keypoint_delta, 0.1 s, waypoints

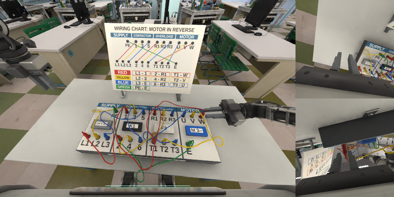R 283 402 247, -97 22 6, -6 1 -100, 21. L -401 276 294, 0 100 0, 100 0 1, 21. Base. Head 0 50. Camera 491, 0 77 64, 100 0 0

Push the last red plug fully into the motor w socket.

R513470499503511496505516506 L500499500500500500500500500 B500500500 E499500
